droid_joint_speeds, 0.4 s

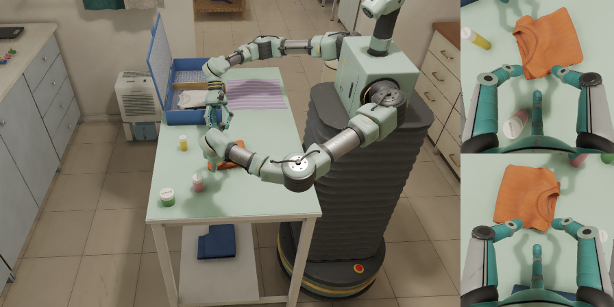R joints 76 32 -79 76 131 -79 73, 577 -76 930, -4 61 -79, 96 -18 -19, 55, tips 0 -35 146, 31 17 147, -31 18 147. L joints 74 34 -75 74 132 -84 71, 582 107 929, -4 -61 -79, -97 -18 19, 54, tips 0 35 147, 30 -17 147, -31 -17 146. Torso joints 378. Base. Camera 577 1143 1855, -3 -75 -66, -100 5 -1

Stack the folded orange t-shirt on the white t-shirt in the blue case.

[0.06, -0.14, 0.01, -0.11, -0.02, -0.31, -0.45, 0.61, 0.000, 0.000, 0.000, 0.000, 0.000, 0.000, 0.000, 0.000, 0.000, 0.06, -0.13, 0.01, -0.10, -0.03, -0.30, -0.44, 0.62, 0.000, 0.000, 0.000, 0.000, 0.000, 0.000, 0.000, 0.000, 0.000, 0.000, 0.000, 0.000, 0.000]
